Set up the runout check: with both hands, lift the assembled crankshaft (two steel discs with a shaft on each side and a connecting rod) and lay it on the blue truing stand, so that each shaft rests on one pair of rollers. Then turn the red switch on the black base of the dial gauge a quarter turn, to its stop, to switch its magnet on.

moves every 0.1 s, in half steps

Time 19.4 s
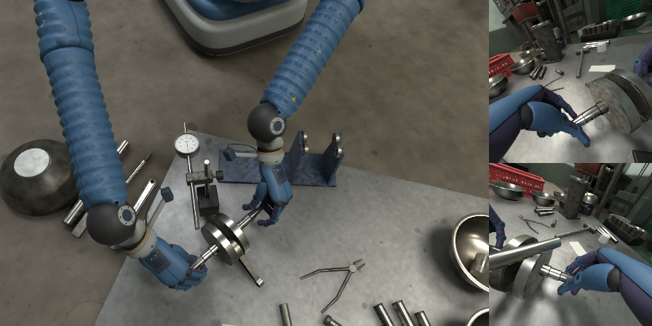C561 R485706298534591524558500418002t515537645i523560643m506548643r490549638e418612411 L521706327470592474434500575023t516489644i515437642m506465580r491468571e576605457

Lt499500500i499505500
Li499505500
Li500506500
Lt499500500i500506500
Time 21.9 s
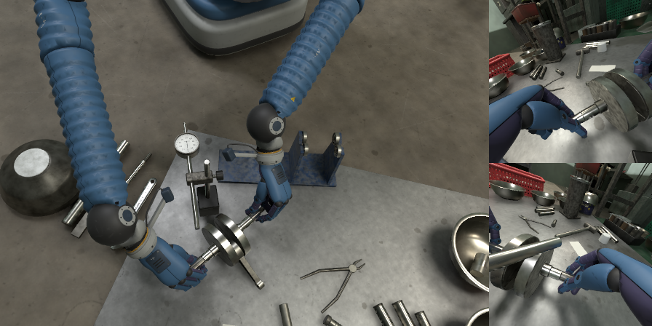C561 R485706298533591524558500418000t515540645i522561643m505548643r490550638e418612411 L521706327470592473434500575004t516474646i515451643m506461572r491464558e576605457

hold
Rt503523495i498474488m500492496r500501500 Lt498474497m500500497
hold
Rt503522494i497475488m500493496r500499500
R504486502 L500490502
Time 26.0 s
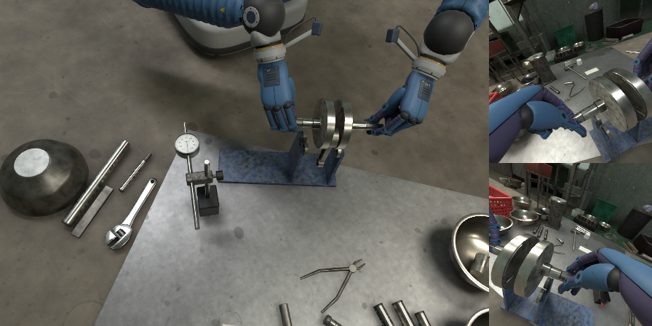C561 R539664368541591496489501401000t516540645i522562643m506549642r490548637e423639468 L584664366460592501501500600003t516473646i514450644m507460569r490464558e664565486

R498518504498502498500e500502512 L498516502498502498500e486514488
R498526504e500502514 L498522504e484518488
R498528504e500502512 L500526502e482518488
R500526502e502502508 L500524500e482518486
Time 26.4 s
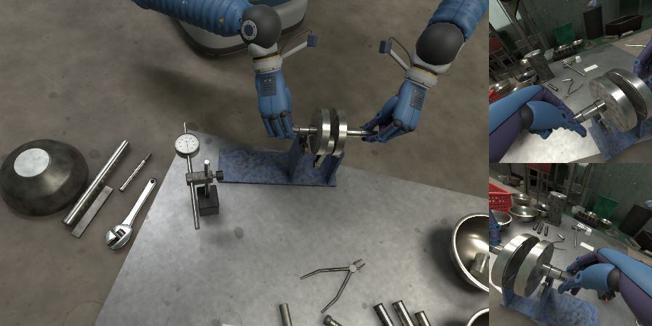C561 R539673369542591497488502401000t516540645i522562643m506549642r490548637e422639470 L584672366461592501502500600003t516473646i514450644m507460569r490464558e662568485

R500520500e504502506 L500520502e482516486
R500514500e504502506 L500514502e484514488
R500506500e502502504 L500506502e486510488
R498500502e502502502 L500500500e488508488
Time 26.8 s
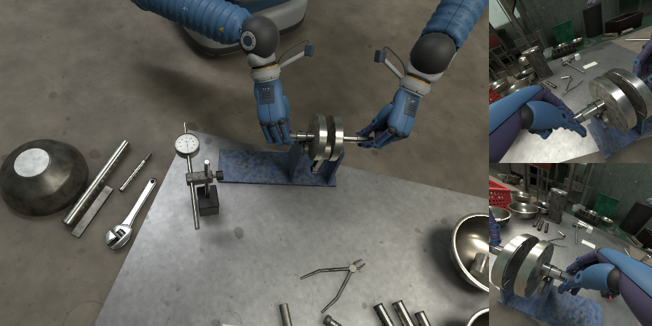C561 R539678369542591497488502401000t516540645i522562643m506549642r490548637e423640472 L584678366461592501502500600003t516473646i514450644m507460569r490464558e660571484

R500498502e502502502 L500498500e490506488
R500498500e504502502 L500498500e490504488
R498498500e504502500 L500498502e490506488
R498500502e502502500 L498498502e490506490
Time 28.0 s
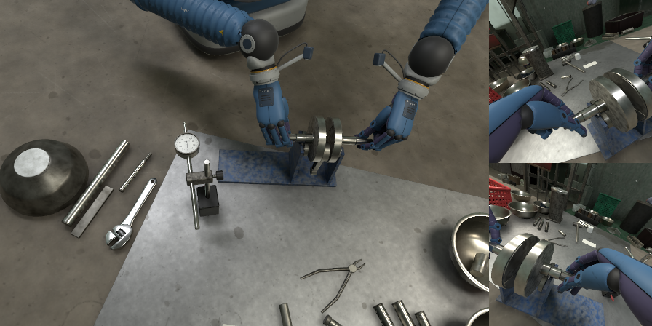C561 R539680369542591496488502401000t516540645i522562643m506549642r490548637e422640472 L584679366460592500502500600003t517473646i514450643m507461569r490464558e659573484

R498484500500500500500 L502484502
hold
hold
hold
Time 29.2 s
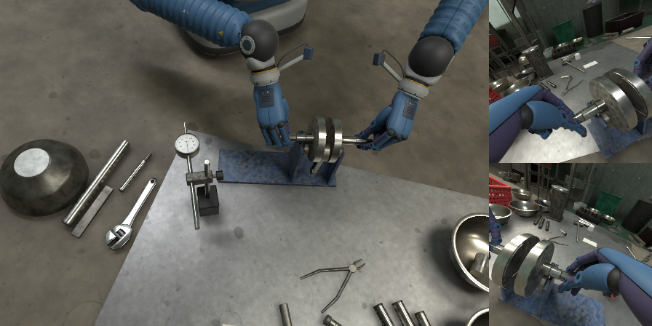C561 R539680369542591499489504401000t516541645i522562643m506549642r490547637e423639471 L584679366461592500502500600003t517473646i515450643m507461569r490464558e659573484

R500506502492502500500t500499500i500501500m501500500r500501500 L496506502t500499500i500499500m500500499
R500508502m500501500 L496508504t499500500m500500499
R502506502498500502500i500501500r500501500 Lt499500500i499499500m500499500
Rt500501500m500501499r500501500
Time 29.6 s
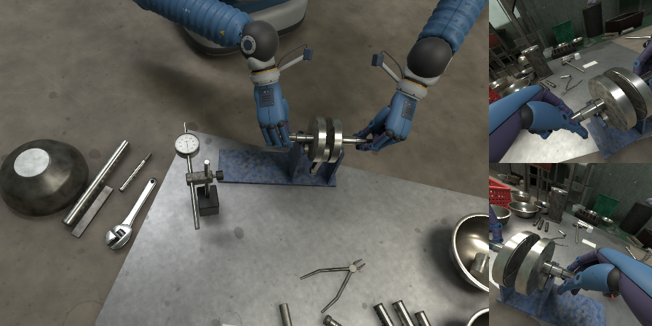C561 R539681369542591495488500401004t516538645i522563644m506550643r489549637e423640473 L584680366460592500502500600007t517476646i514448644m507461569r490464558e658573484

Rt500499501i500502500m500502500r500503500 Lt499500500i500498500
Rt500492501i500505500m500507500r500508500 Lt499504499i500494499m500501502r500501502
Rt500483500i500507499m500513500r500511500 Lt498511499i500489499m500501503r501503507
Rt499481499i500508499m500514500r500511500 Lt498514498i501487499m500505507r501504508
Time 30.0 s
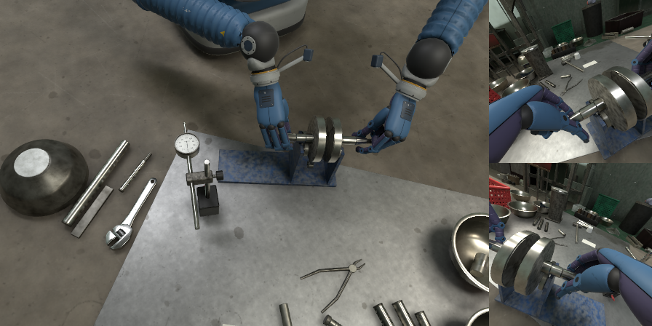C561 R539682369541591495488500401024t516525646i522569643m506560642r489559637e423640473 L584681366460592500502500600019t516485645i515440643m507461571r491466563e658574484

R500494498i500504499m500509500r500510500 Lt498512497m500503505r501503508
Ri501500500 Lt499503499m500501503r500501505
R500494500t500499499 Lt499497500m500500503r500500504
Ri500497500 Lt499496500r500500502
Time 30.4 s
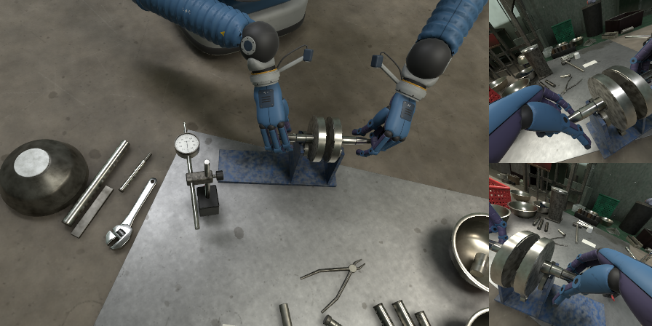C561 R539682369541591495488500401037t515517645i523571643m506566642r489566637e423640473 L584681366461592501502500600028t515491644i516433643m507463576r491468570e658574484

Ri500497500 Lt499496500
Ri500497500 Lt499496500
Ri500497500 Lt499496500
Rt500499500 Lt499496500
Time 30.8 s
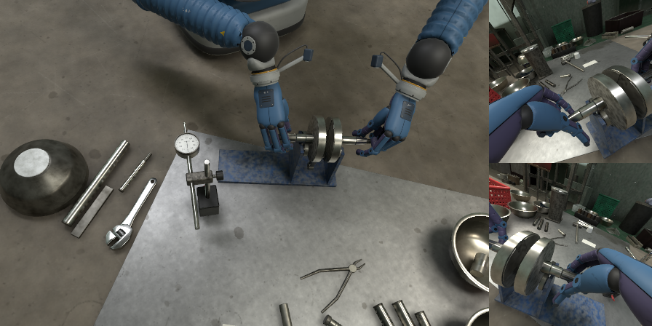C561 R539682369541591495488500401034t515517644i523567643m506566642r489566637e423640473 L584681366461592501502500600024t516487644i516433643m507463577r492468570e658574484

Lt499496500
R500494498 L500492500i499501500
R500490498 L500490500
R498488496 L500488500
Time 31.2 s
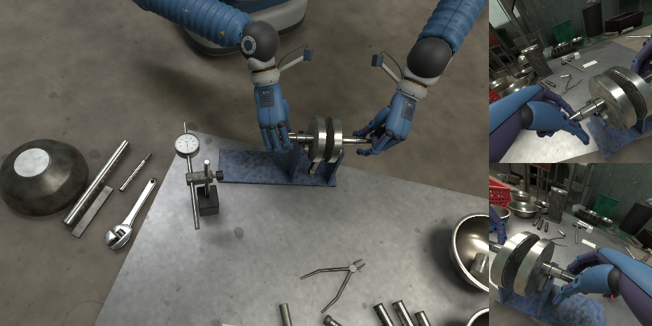C561 R539681369541591495488500401035t515516644i523566643m506566642r489566637e423640473 L584680366461592501502500600022t516485644i515434643m507463577r492468570e658574484

R498490494 L498490498
R500492494 L498492498
R500494492
R500494492 L500494500
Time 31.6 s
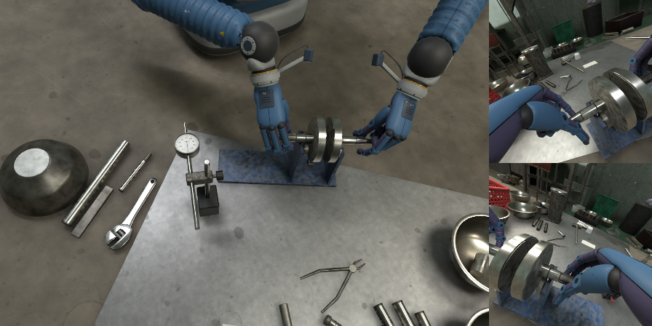C561 R539680368541591495488500401035t515516644i523566643m506566642r489566637e423640472 L584680366461592501502500600022t516485644i515434643m507463577r492468570e658573484

R498496490 L500494498
R498496492
R500496492
L500496500
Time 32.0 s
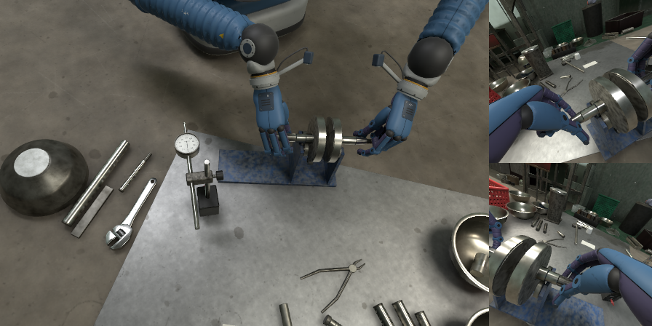C561 R539681366541591495488500401037t514515644i523566643m506566642r489566637e424640471 L584680366461592501502500600022t516485644i515434643m507463577r492468570e658573484

hold
Rt501503500
hold
Rt501504500
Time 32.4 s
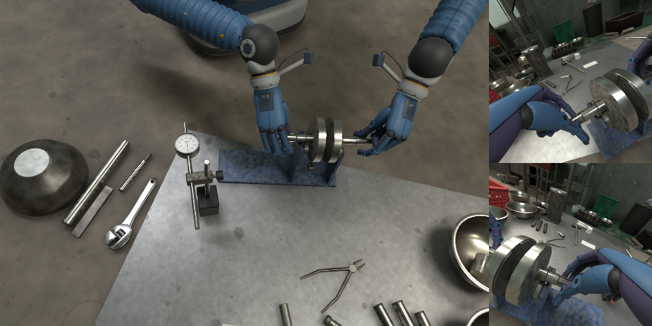C561 R539681366541591495488500401036t515515644i523566643m506566642r489566637e424640471 L584680365461592501502500600022t516485644i515434643m507463577r492468570e658573483

hold
hold
Rt500504500 L500498500
hold
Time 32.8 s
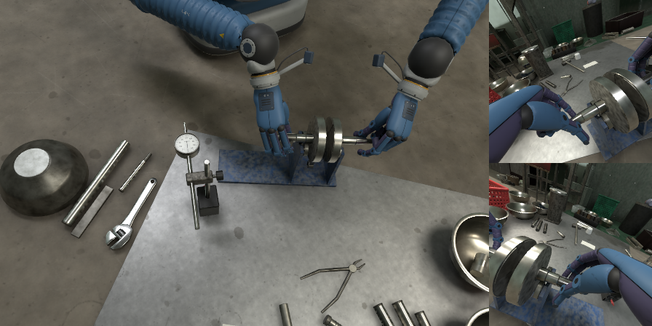C561 R539680366541591495488500401035t515516644i523566643m506566642r489566637e424640471 L584680365461592501502500600022t516485644i515434643m507463577r492468570e658573483

hold
Rt500504500
Lt498498500
R498496498 L498494502t498497500
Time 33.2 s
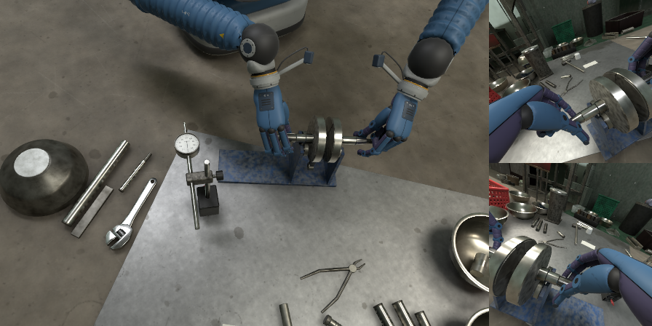C561 R539680366541591495488500401035t515516644i523566643m506566642r489566637e424640471 L584680365461592501502500600022t516485644i515434643m507463577r492468570e658573483

R498490498 L498482502
R498480498 L498464502498502498500t498497500
R498468498t500504500 L492442502496506496500t499498500
R496462500e494496488 L484428506492510492500t499499500e518474502
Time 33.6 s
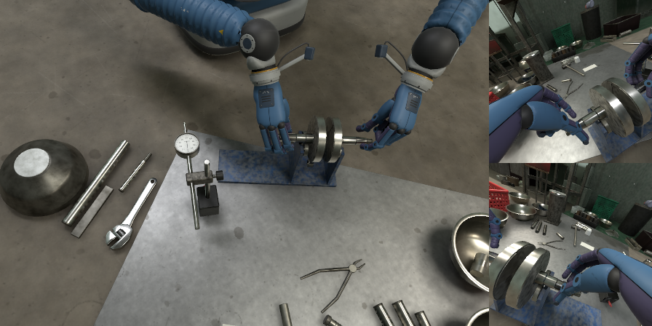C561 R538676365541591495488500401031t515520644i523566643m506566642r489566637e423640470 L583672366462593500504502600021t515484644i515434643m507463577r492468570e660571485

R492454500t500498500e488496486 L474426510486514488500e518478506
R486448500t500497500e486496488 L464432514482520484500
R478440500t500497500e482494488 L456446516480524482500
R470436500e474490488 L458460516478524480500
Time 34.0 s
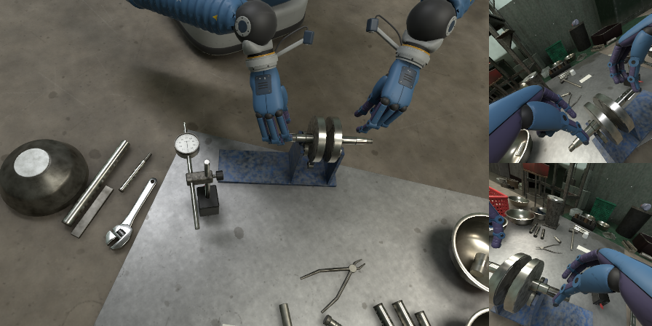C561 R535665365542591495488500401034t515517644i523566643m506566642r489566637e420638468 L576659368474596491520514597022t515485644i515434643m507463577r492468570e664567487

R464438500t500499500e468488488 L458474518478524480500
R458442500 L456480520480522482500
R452446498 L454486518480522482500
R450448500 L452490520480524482500
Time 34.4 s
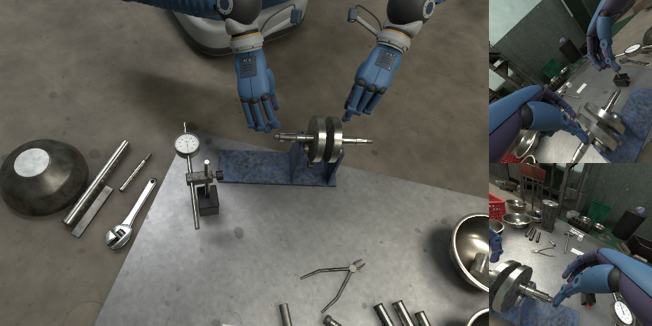C561 R525654365541591495488500401035t515517644i523566643m506566642r489567637e412636466 L567656371485597480538524589022t515485644i515434643m507463577r492468570e663571489

R446452500 L450496522480524480500
R446454502 L450500524478524480500
R454458510e454480498 L448504524480524480500
R464462518500498502500e462484500 L448510524480524480500
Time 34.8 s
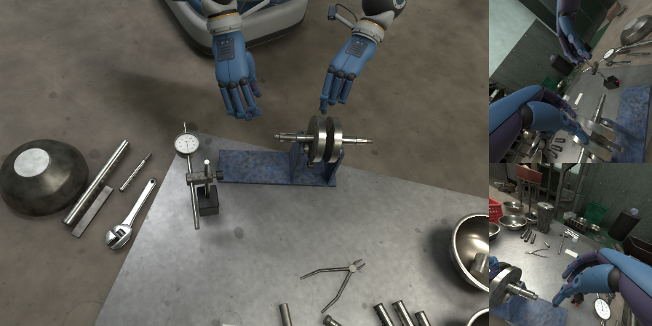C561 R515645367541591495488500401035t515517644i523566643m506566642r489567637e403632466 L557657375495594467557530576022t515485644i515434643m507463577r492468570e661576490

R472466516e472488500 L444512522480524480500
R478470512e480490498 L444518522480524482500
R484474508500500502500 L444518518480524482500
R488480504 L444522516482524480500
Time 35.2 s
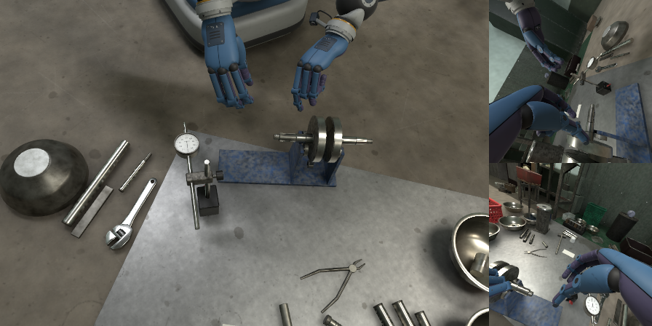C561 R510640369540591495489500401035t515517644i523566643m506566642r489567637e397629466 L546661379501589454574530560022t515485644i515434643m507463577r492468570e656582489

R494488502 L440528514482524480500
L440532512480526480500
R500496500 L440534508480526480500e460528476
L442538504482524480500e458526472
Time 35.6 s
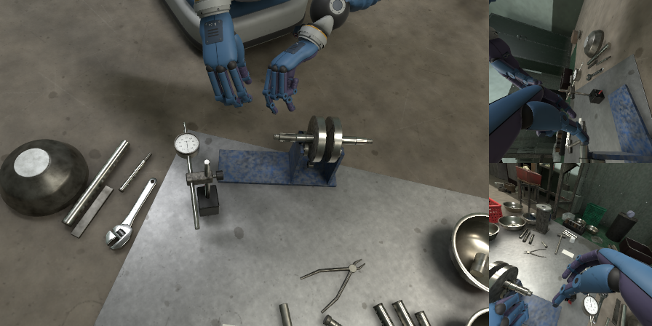C561 R510639369540591495489500401035t515517644i523566643m506566642r489567637e397629466 L533668380504581442588525541022t515485644i515434643m507463577r492468570e649588485

L438540498482524482500e452528472
L438544492482526482500
L440544486480526482500
L440550482480526482500
